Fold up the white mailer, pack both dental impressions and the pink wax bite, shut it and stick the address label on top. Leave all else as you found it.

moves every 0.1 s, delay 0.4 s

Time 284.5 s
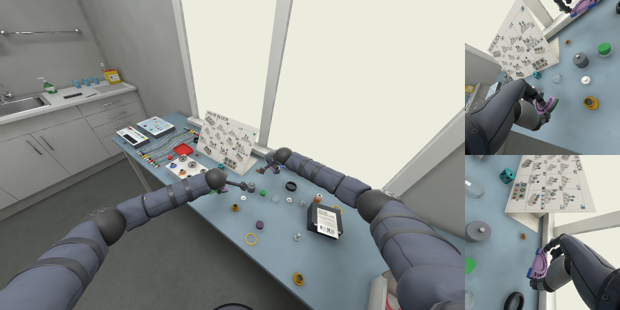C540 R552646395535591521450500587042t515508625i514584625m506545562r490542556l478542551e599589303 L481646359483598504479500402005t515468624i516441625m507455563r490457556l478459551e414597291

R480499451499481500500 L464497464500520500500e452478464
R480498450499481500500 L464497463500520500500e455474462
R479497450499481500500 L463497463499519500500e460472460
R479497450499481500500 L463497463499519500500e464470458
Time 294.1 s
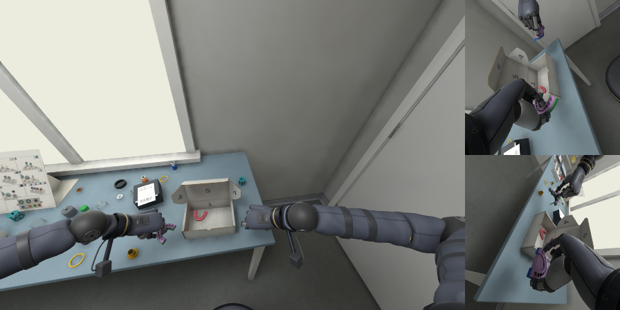C540 R522642321502592540400500505042t515508624i515585626m506545562r490543556l478542550e622584285 L435642311492599515411500454005t515468623i516440625m507455563r490457556l478459551e365567241

R461507519500519500500 L477512528
R461507520500519500500 L478511526
R462507520501519500500 L487506515
R463507518501519500500
R463506518501519500500 L501499499
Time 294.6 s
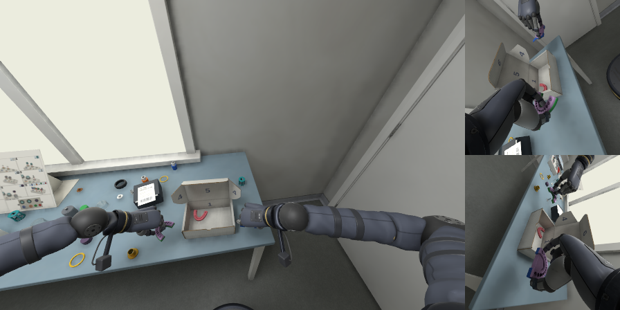C540 R515643324506592540401500515042t515508624i515585626m506545562r490543556l478542550e614591290 L431644315492599515411500454005t515468623i516440625m507455563r490457556l478459551e365567243

R463506519501519500500e445518512
R463508519501518500500e446514510
R466512519500517500500t502510500
R476525516500512500500 L500500500
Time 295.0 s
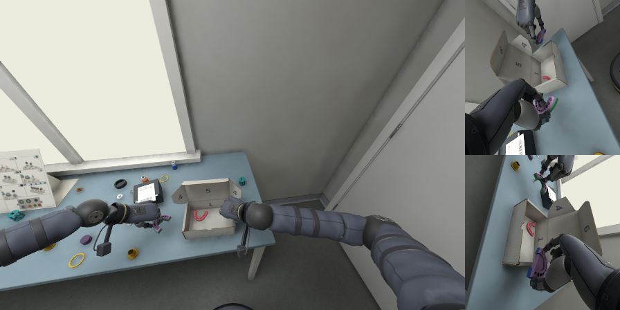C540 R500646332517592536409500542042t515508624i515585626m506545562r490543556l478542550e594605296 L426647322493599515411500454005t515468623i516440625m507455563r490457556l478459551e366569245

R488537512501506500500
R497546508
R500546505t500511499
R501538502e497507492
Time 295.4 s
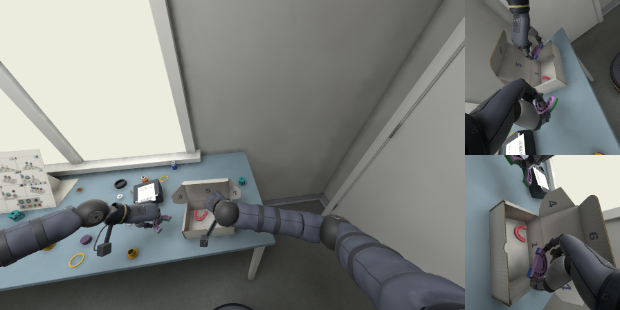C540 R485650340526591531423500564042t515508625i515585626m506545562r490543556l478542550e571611300 L426647322492599515411500454005t515468623i516440625m507455563r490457556l478459551e366569245

R500526500e498504496
R500513500
hold
hold
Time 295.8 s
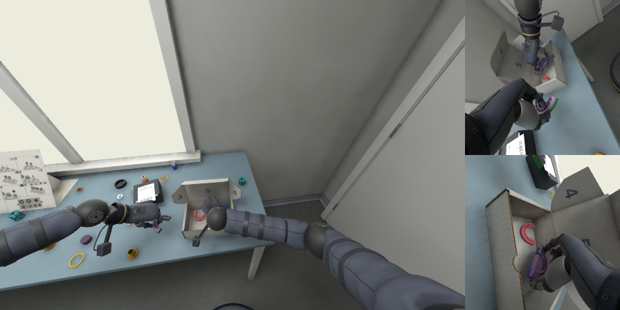C540 R481667344528591530427500569042t516508625i515584626m506545562r490543556l478542550e564616296 L426647322492599515411500454005t515468623i516440625m507455563r490457556l478459551e366569245

hold
R501501500t500508500i501491500
Rt500503500i500497500
Rt500499500i500501500
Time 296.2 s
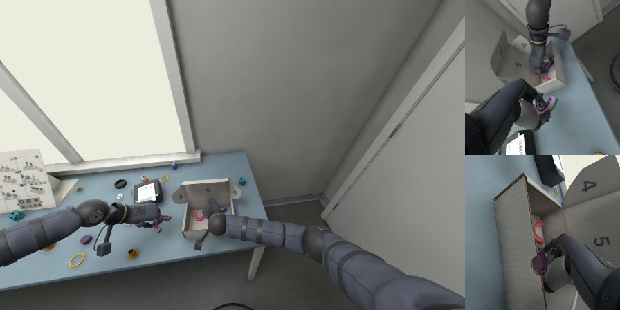C540 R481674344528591530427500568042t516508624i515584626m506545562r490543556l478542550e564617295 L426647322492599515411500454005t515468623i516440625m507455563r490457556l478459551e366569245

Rt500498500i500502500
Rt500497500i500503500
Rt500496500i500504500
Rt500495500i501505500m500499505r500498504l500498504
R500500500t500497500i501503500m500498507r500499503l500499503
Rm500498507r500498507l501498505
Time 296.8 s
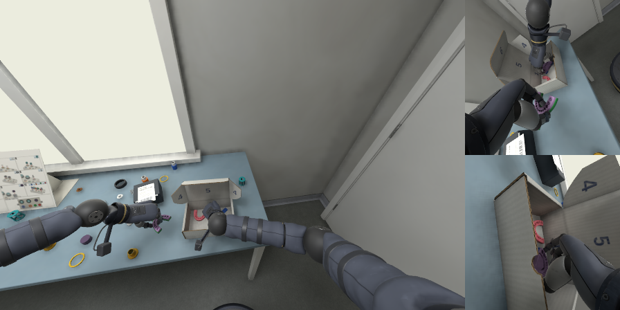C540 R482674344528591530427500568046t515506624i514588625m506545562r490543556l478542550e564617295 L426647322492599515411500454005t515468623i516440625m507455563r490457556l478459551e366569245

Rm500500506r500500504l501499502
R500497500m500500505r500500504l500500502 L503500501
R500483499r500500502l500500502 L519502505
R500466498r500500502 L537503510
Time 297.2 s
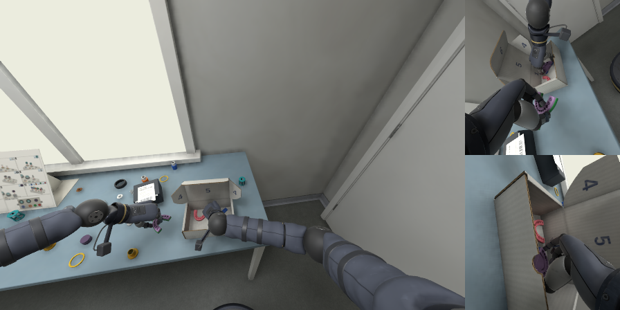C540 R482674344528591530427500568051t515502624i515592626m506544568r490542559l478541553e564617295 L426647322492599515411500454005t515468623i516440625m507455563r490457556l478459551e366569245

R501454497r500500502 L547503512500501501500
R504451494499499500500r500500502l500500502e508487512 L548503513
R513458492498496501500r500499501e519486510 L548502513
R523470491497492501500e533486505 L546503512
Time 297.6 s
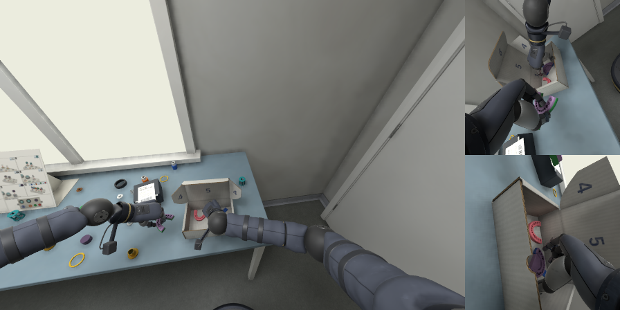C540 R482667344528591530427500568051t515502624i515592626m506543574r490541564l478540557e565616297 L434647324493599515411500454005t515468623i516440625m507455563r490457556l478459551e368572250

R536484491496487501500e549485499 L543506511
R545493492495484502500l501499501 L538512510
R549498493494482503500 L524525507
R548498493494482503500 L510538503
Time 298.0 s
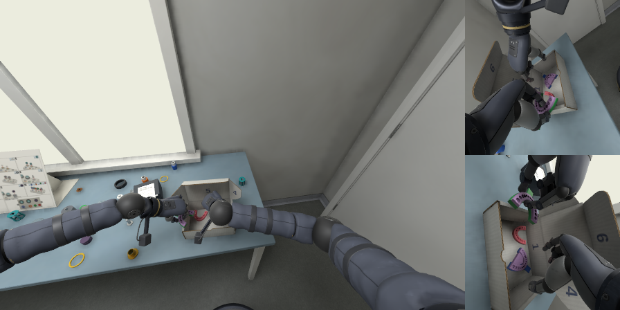C540 R487650340525592530423500564051t515502624i515592626m506543574r490540566l478540559e574611300 L453649330492599515411499455005t515468623i516440625m507455563r490457556l478459551e376580265

R547497492494482503500 L501544500e510517501
R546497492493482503500 L499541499
R547498493493482503500 L499532499
R545498494494483503500 L500522499
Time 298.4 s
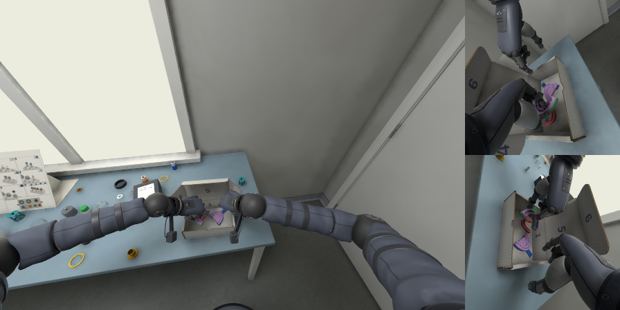C540 R505648337515595528409502542051t515502624i515592626m506543574r490540566l479539560e598602296 L464659333491599515411499455005t515468623i516440625m507455563r490457556l478459551e383588271

R529499496496490502500 L500511500
R510499499
R500501501 L499505499500500500500t501489497i501506499
hold
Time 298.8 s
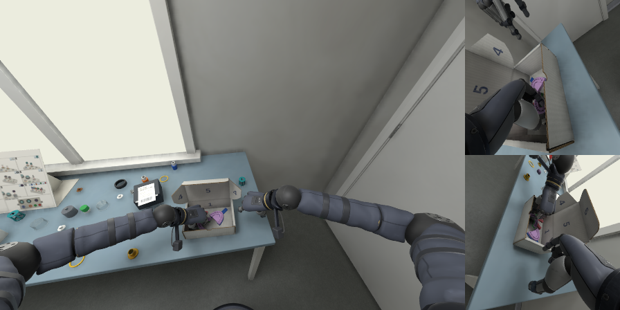C540 R525647334504598522401500517051t515502624i515592626m506543574r490540566l479539560e618586289 L464673333492598515411500455005t515468624i516441624m507455563r490457556l478459551e387594272

R500501501500499500500
hold
hold
hold
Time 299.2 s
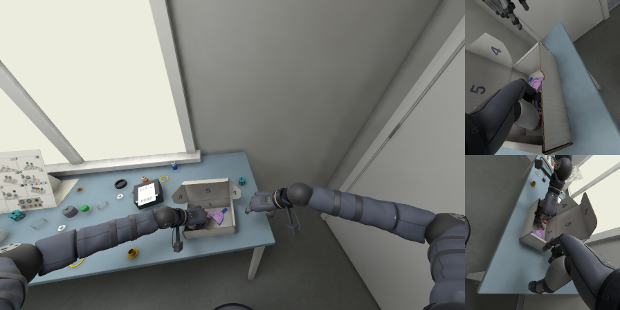C540 R527647334503598520401500515051t515502624i515592626m506543574r490540566l479539560e620585288 L464673333492598516411500455005t515469624i516441624m507455563r490457556l478459551e388594272

hold
R499501502
R500501503
hold
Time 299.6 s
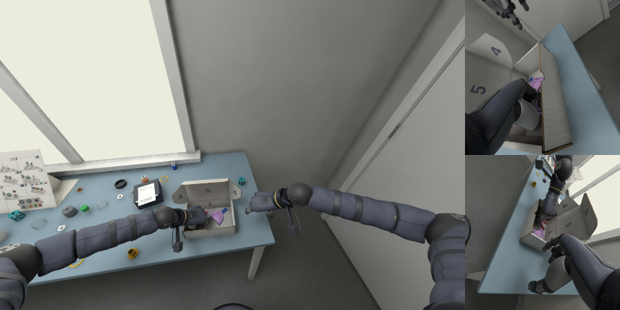C540 R527647334503598521401500514051t515502624i515592626m506543574r490540566l479539560e619585288 L464673333492598517411500455005t515469624i516441625m507455563r490457556l478459551e387594272

R500500501
hold
hold
Lt501494499i501504499
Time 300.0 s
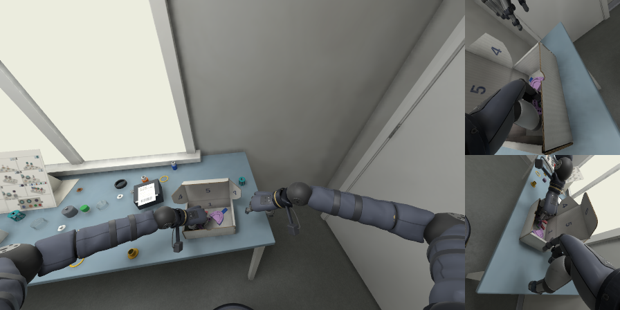C540 R527647335503598521401500514051t515502624i515592626m506543574r490540566l479539560e619585288 L464673333492598517411500455006t515469624i516441625m507455563r490457556l478459551e387594272

Lt500501500i500501500
Lt500501500i500498500
Lt500502500i500497500
Lt500502500i500498500
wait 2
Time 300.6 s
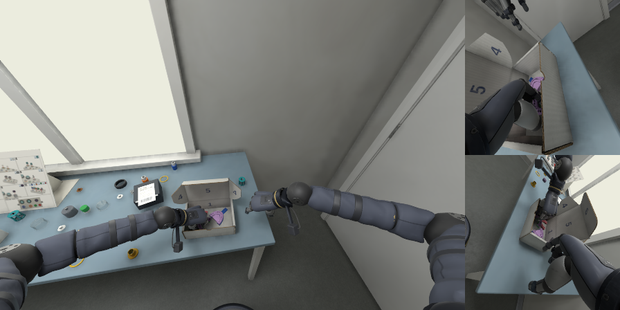C540 R527647334503598521401500514051t515502624i515592626m506543574r490540566l479539560e619585288 L464674333492598516411500455009t515471624i516439625m507455563r490457556l478459551e388594272

Lt500499500
hold
Li499499500m500500501
L500491500t500501500i499497500m500499504r500502503l501502503
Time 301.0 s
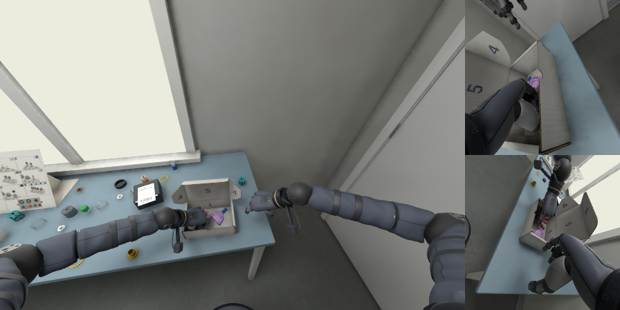C540 R527647334503598521401500514051t515502624i515592626m506543574r490540566l479539560e619585288 L464674333492598516411500455011t515472624i516437625m507455563r490457556l478459551e388594272

L499475500499500501500t500501500
L499460500i500498500m500501506r500501505l500501505
L500452500m500502505r500500503l500500504
L494456498500501500500m500500503r500500502l501501503
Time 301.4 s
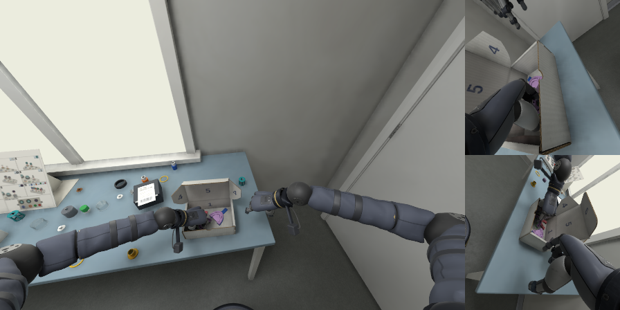C540 R527647334503598521401500514051t515502624i515592626m506543574r490540566l479539560e619585288 L464673333492598516411500455011t515472624i515436625m507455564r490458557l478459552e387594272

L481467495m500500502r500500502l501501503
L467480491501502500500m500500502r500500502l500500502
L457490488501503500500m499500502r500500502
L451495487501503501500m499500502r500500502l500500501
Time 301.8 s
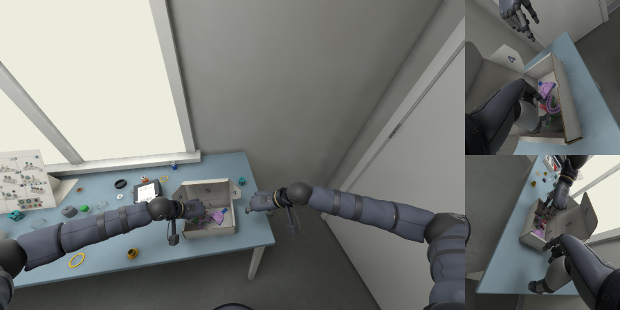C540 R527647334503598521401500514051t515502624i515592626m506543574r490540566l479539560e619585288 L464657333491598515411499455013t515472624i515434625m507456570r490459561l478460556e384588272

L450496487501503501500m500500502r500500502
L451497486501503500500
L451497486500503500500r500500501
L461497489500503501500
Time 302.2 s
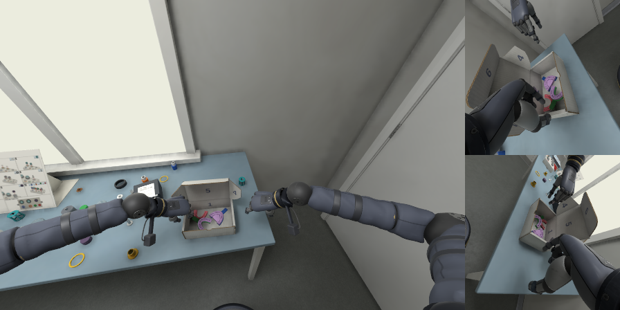C540 R527647334503598521401500514051t515502624i515592626m506543574r490540566l479539560e620585288 L446649328491598517409499459013t515472624i515434625m506456572r490459564l478461559e373577260

L481498495
L496500499
L501501501500500500500
hold
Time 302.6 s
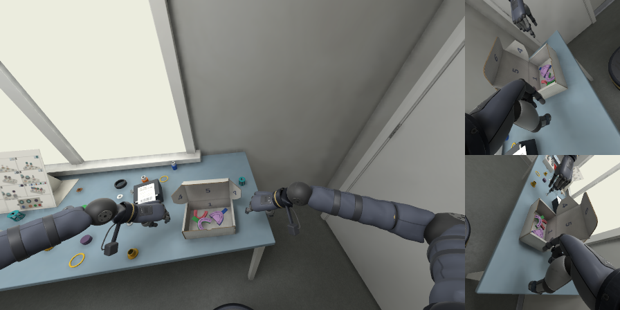C540 R527647334503598521401500514051t515502624i515592626m506543574r490540566l479539560e619585288 L428648322491598519408499462013t515473624i515434625m507456574r490459565l479461559e367571248

hold
R496494499499499507500t500505500i500495500 Lt501509500i500492500
R493488499498497514500
R492486499498496517500i500497500
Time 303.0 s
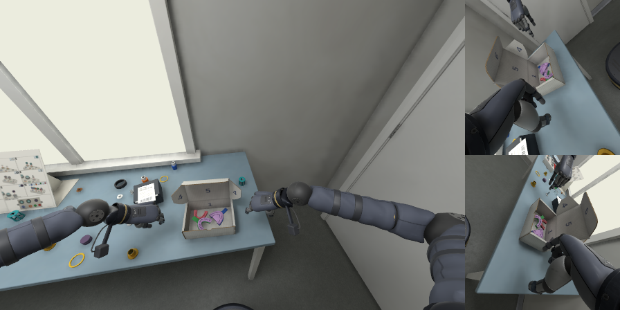C540 R527647334503598521401500514051t515502624i515592626m506543574r490540566l479539560e619585288 L426648322491598519407499463013t515473624i515434625m507456574r490459565l479461559e366569245

R492486500498496518500t500513500i500489500m500500498r500500498l500501498
R492487501498497518500t500501500i500499500m500500501r500500501l500501500
R491487503498497517500m500500501r500500501l500500501
R488487509498496517500l500499501
